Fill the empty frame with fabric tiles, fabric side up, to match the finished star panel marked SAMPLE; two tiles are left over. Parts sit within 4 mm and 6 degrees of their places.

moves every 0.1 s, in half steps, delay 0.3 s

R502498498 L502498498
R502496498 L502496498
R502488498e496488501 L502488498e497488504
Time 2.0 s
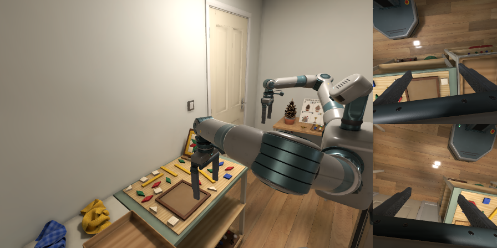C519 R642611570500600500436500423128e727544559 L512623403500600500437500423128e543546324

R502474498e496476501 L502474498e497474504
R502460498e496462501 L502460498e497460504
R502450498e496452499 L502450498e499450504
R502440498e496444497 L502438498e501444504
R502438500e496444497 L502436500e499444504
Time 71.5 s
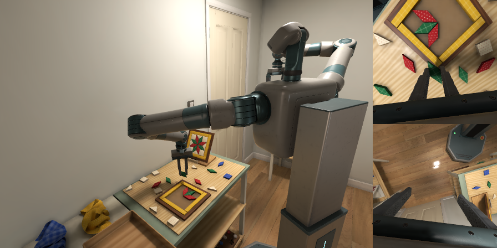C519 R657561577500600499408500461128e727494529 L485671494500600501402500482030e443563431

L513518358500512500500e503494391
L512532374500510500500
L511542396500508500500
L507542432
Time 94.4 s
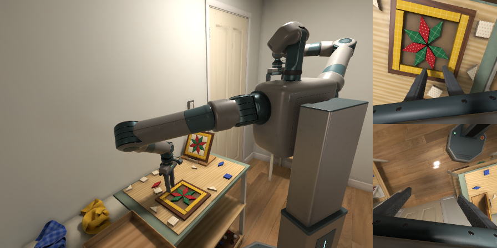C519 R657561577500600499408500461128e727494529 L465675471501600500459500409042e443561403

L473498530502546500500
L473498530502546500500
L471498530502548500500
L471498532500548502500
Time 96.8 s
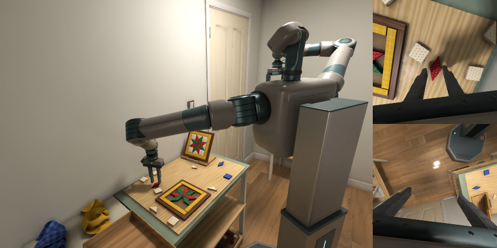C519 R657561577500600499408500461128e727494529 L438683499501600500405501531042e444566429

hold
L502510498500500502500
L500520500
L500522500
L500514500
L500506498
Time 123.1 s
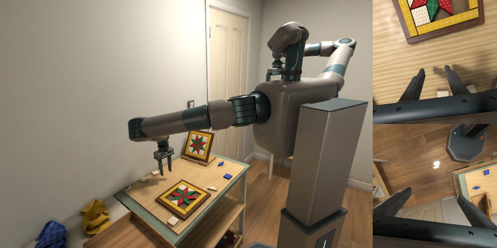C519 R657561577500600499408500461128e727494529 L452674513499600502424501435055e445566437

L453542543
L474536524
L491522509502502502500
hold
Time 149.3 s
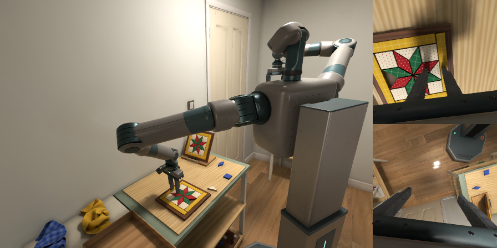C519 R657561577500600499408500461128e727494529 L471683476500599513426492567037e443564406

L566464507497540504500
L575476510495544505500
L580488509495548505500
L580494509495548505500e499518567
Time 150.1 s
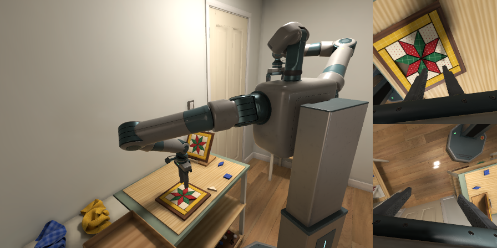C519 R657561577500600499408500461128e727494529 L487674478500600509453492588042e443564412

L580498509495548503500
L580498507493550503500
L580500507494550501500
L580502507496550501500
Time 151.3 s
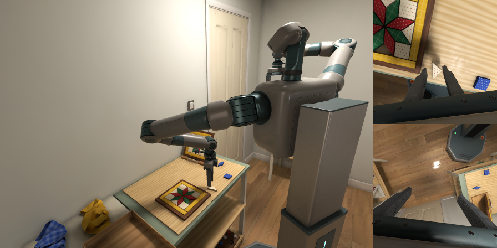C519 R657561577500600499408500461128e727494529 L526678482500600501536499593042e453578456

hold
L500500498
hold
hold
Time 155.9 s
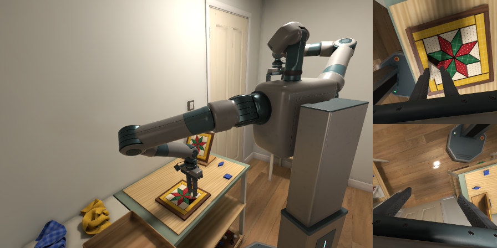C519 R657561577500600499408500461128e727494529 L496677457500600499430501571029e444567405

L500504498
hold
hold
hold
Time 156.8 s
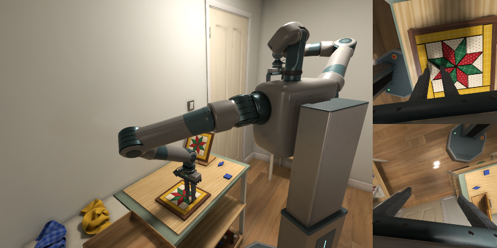C519 R657561577500600499408500461128e727494529 L494681456500600500426500567029e444568405

L500508498500500500510
L500502498500500500508
hold
hold
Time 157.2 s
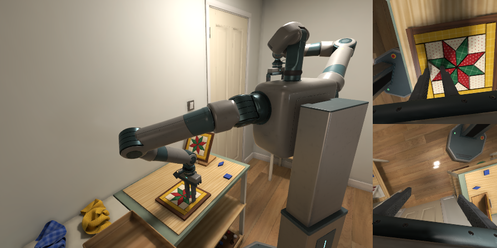C519 R657561577500600499408500461128e727494529 L495684456500600500426500567034e444569406

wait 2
L500486498
L497468491500500500540
L486446471500500500540
L474430447500500500540
L460426423500500500540
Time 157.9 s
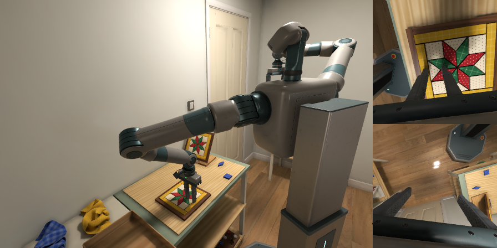C519 R657561577500600499408500461128e727494529 L494683456500600500426500567037e444569406

L452428407500500500540
L448432398500500500519
L446434396
L446434396e570418355
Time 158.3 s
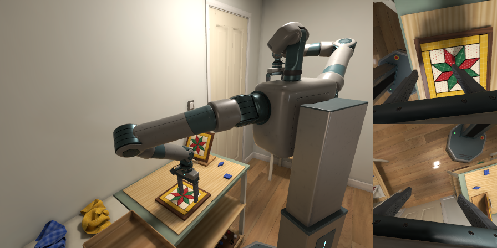C519 R657561577500600499408500461128e727494529 L489672447500600500426500567119e446557386

L448436398e579420363
L452442407e580432383
L458450420
L469462440
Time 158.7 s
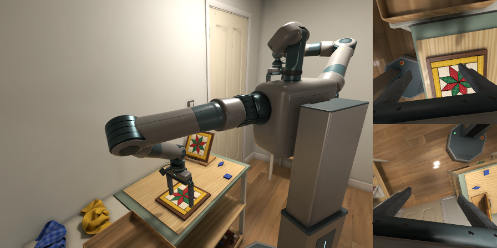C519 R657561577500600499408500461128e727494529 L481662432500600500426500567128e454546367

L480474460
L489486478
hold
hold
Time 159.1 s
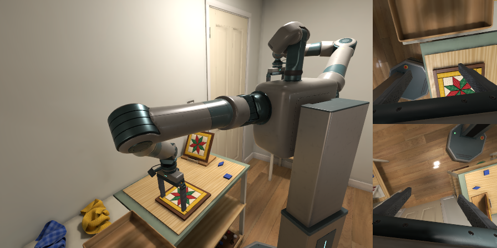C519 R657561577500600499408500461128e727494529 L474653418501600500426500567128e466535350

hold
hold
hold
hold
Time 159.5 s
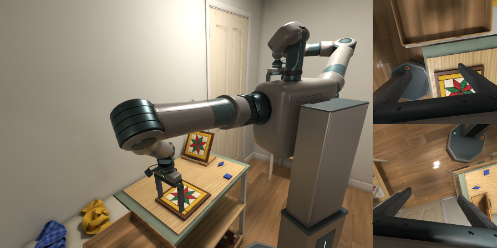C519 R657561577500600499408500461128e727494529 L472651415500600500426500567128e469532347

L504498499
hold
hold
hold
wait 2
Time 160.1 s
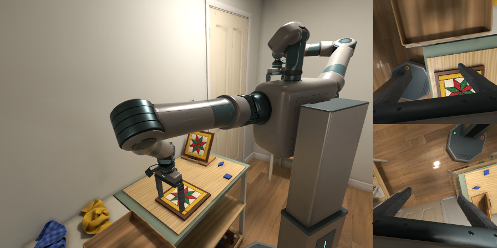C519 R657561577500600499408500461128e727494529 L472651415500600500426500567128e469532347

hold
hold
hold
hold
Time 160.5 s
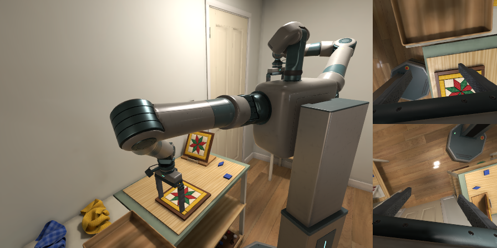C519 R657561577500600499408500461128e727494529 L472651415500600500426500567128e469532347

hold
hold
hold
hold
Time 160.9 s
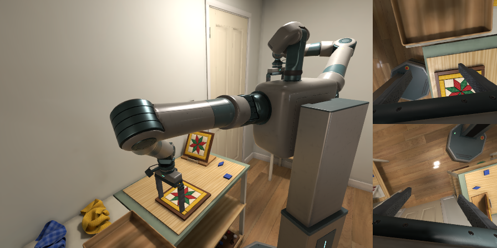C519 R657561577500600499408500461128e727494529 L472651415500600500426500567128e469532347

done
